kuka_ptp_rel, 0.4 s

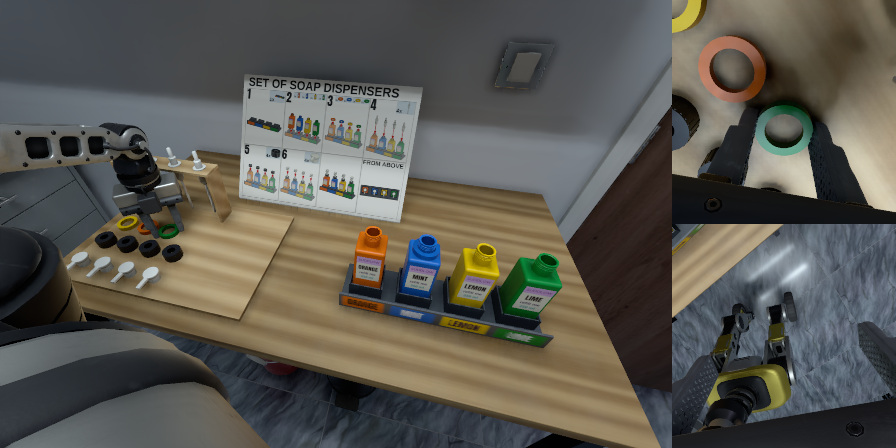R joints 149 47 -101 101 136 -113 60, 310 -211 444, 0 0 -100, 0 -100 0, 110. L joints 75 98 -100 77 -82 66 -140, 263 640 22, 0 0 -100, 89 -45 0, 40. Torso joints 479. Base. Head 37 42. Camera 107 50 469, 59 45 -67, 60 -80 0

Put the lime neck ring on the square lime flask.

L: PTP_REL {A1 0.86, A2 1.63, A3 3.44, A4 2.43, A5 -1.77, A6 3.98, A7 1.45}
L: GRIP(29.0)
